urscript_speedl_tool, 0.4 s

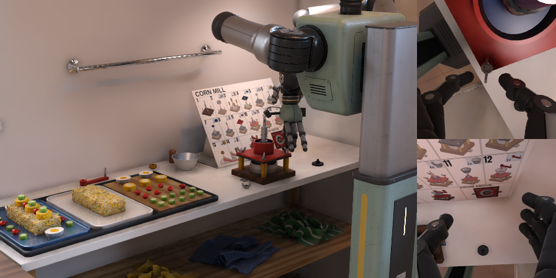R 293 533 2600, -16 97 19, 76 0 65, 91, tips 0 -55 145, 23 54 147, 0 54 147, -23 54 147. L 281 640 2297, 1 100 -9, -18 9 98, 33, tips 0 26 145, 23 -96 134, 0 -25 146, -23 -96 135. Base. Camera 748, 0 26 97, 100 0 0

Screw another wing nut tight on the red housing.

speedl(in_tool([0.000, 0.000, 0.000, 0.00, 0.00, 0.00]), a=5) # right
rq_move(69) # right
set_thumb([0.000, 0.000, 0.000]) # right
set_index([0.000, 0.000, 0.000]) # right
set_middle([0.000, 0.000, 0.000]) # right
set_ring([0.000, 0.000, 0.000]) # right
speedl(in_tool([0.003, -0.005, 0.002, -0.04, -0.01, 0.00]), a=5) # left
rq_move(179) # left
set_thumb([0.000, 0.000, 0.000]) # left
set_index([0.000, -0.007, -0.006]) # left
set_middle([0.000, 0.000, 0.000]) # left
set_ring([0.000, -0.007, -0.007]) # left
set_base([0.000, 0.000, 0.000])
